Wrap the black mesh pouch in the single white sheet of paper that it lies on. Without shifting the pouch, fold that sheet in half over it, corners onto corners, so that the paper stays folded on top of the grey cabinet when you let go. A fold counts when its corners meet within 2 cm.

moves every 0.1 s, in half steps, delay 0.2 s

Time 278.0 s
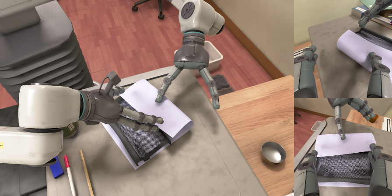C552 R485616334559567545564495424126t500425646i512574647m488574646e354572303 L516621340485553417403508523126t500575645i512426647m488426647e495601477

R533508530503488501500
hold
hold
hold
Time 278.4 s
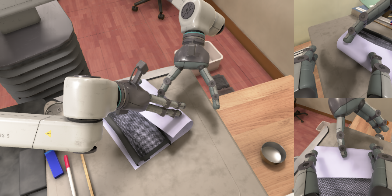C552 R496618343553567552572497431126t500425646i512574647m488574646e370574312 L516621340485553417403508523126t500575645i512426647m488426647e495601477

hold
hold
hold
R498496501
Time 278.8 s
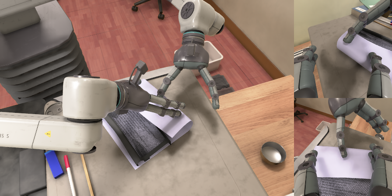C552 R496618343553567552572497431126t500425646i512574647m488574646e370574312 L516621340485553417403509523126t500575645i512426647m488426647e495600477

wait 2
R502504504496492497500 L498498501
R505512506495486494500
R506516508495488494500
R505516504
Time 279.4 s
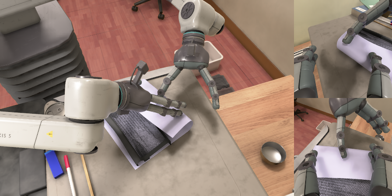C552 R496618343553567552573496432126t500425646i512574647m488574646e371574312 L516621340485553417403509523126t500575645i512426647m488426647e495601477

R502514504500504500500 L499496503
R500514504504510503500 L502498504
R500510504505514506500 L504498507
R499508503506516508500 L504500507
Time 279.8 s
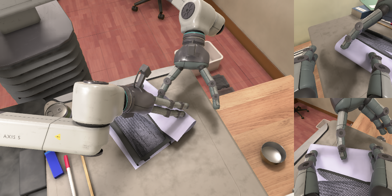C552 R498622344552567553575493435126t500425646i512574647m488574646e373577315 L516621340485553417403508523126t500575645i512426647m488426647e495601477

R500502500505510504500 L503498505
R498500501
hold
hold
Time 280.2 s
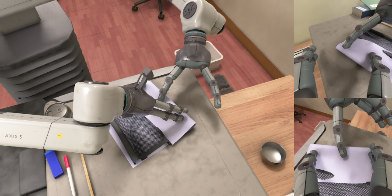C552 R498624344554567551570498429126t500425646i512574647m488574646e373577315 L517622341485553417403509523126t500575645i512426647m488426647e495600478

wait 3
L496496500
hold
hold
L498496501
hold
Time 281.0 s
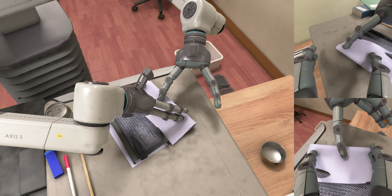C552 R498625344554567551570498429126t500425646i512574647m488574646e373577315 L517622341485553417403509523126t500575645i512426647m488426647e495600478

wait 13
L502500504500504500500
R498498501503500501500 L505506504500506500500
L503510505
R498498501502500504500 L498512505500502500500
R498498501501500502500 L497508504
